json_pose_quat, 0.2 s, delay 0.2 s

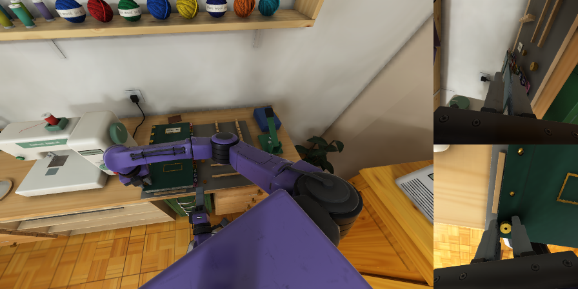R 471 102 825, -1 0 -100, -6 -100 0, 21. L 318 -82 827, 91 -41 0, -4 -9 -99, 13. Base. Head -31 54. Camera 113 -38 1425, 50 -31 -81, -52 -85 0
{"right": {"position": [0.471, 0.102, 0.825], "rotation": [0.001, 1.000, -0.030, -0.003], "gripper": 0.021}, "left": {"position": [0.318, -0.082, 0.827], "rotation": [0.355, -0.415, 0.572, -0.612], "gripper": 0.013}, "base": [0.000, 0.000, 0.000], "head": [-0.546, 0.939]}

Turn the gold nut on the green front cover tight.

{"right": {"rotation": [0.001, 0.992, -0.126, -0.003], "gripper": 0.009}}
